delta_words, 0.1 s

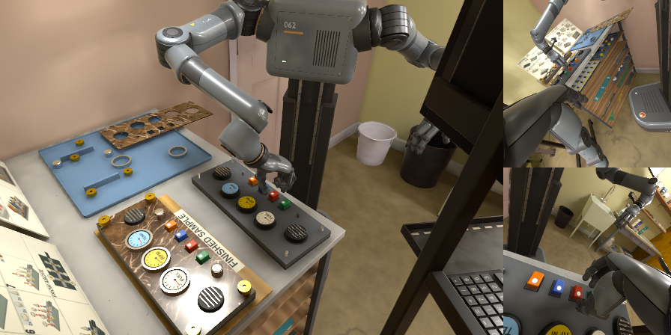R 69 585 689, 2 100 0, 92 -2 39, 35, tips 17 22 123, 26 76 125, 6 71 124, -13 40 64. L 548 531 848, 0 100 0, 97 0 24, 96, tips 17 13 122, 29 -106 123, 6 -107 125, -18 -107 121. Base. Camera 1533, 1 60 80, 100 -1 0

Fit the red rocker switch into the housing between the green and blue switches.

R up 6 tipnear 1 tipleft 1 close 1t500500500i500497500m500501500r500500503 L near 1 B500500500
